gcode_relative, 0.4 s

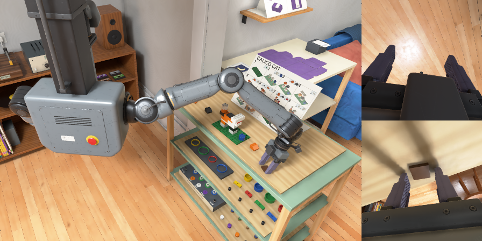R 41 -763 810, -12 32 -94, -94 -35 0, 47. L 535 176 602, 0 0 -100, 0 -100 0, 94. Base. Camera -851 -429 1755, 78 5 -62, 8 -100 2

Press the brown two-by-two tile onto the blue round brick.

T1 G91 G1 X0.0 Y0.0 Z-1.2 A0.0 B0.0 C0.0 S18.8
